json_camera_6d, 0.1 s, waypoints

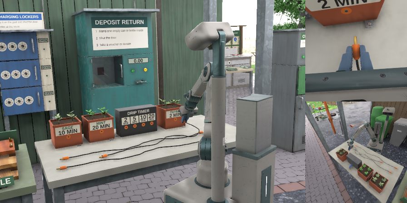R 207 125 2023, -20 71 68, 92 -11 38, 14. Base. Camera 602, -4 -98 -20
{"arm": {"position": [0.207, 0.125, 2.023], "rotation": [-0.344, -0.696, 0.630, 0.918, -0.108, 0.382], "gripper": 0.014}, "base": [0.000, 0.000, 0.000]}

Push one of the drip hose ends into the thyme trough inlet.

{"arm": {"position": [0.188, 0.133, 2.045], "rotation": [-0.377, -0.692, 0.616, 0.900, -0.116, 0.421], "gripper": 0.001}, "base": [0.001, 0.000, 0.000]}
